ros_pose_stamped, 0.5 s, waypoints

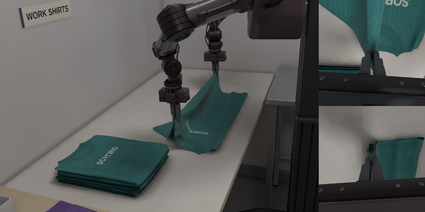R 326 -478 118, -4 0 -100, -99 11 4, 4. L 394 138 118, -6 1 -100, -99 11 6, 5. Base. Camera 62 1405 687, 28 -89 -37, -96 -28 -6
right_pose: {position: {x: 0.3261, y: -0.4783, z: 0.1180}, orientation: {x: 0.667, y: -0.745, z: -0.013, w: 0.015}}
right_gripper: {position: 0.0035}
left_pose: {position: {x: 0.3945, y: 0.1376, z: 0.1181}, orientation: {x: 0.666, y: -0.746, z: -0.022, w: 0.018}}
left_gripper: {position: 0.0053}
base: {forward: 0.0000, left: 0.0000, turn_left: 0.000}

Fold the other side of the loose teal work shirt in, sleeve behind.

right_pose: {position: {x: 0.2934, y: -0.4745, z: 0.1576}, orientation: {x: 0.667, y: -0.745, z: -0.019, w: 0.022}}
right_gripper: {position: 0.0000}
left_pose: {position: {x: 0.3608, y: 0.1411, z: 0.1581}, orientation: {x: 0.666, y: -0.745, z: -0.034, w: 0.027}}
left_gripper: {position: 0.0000}
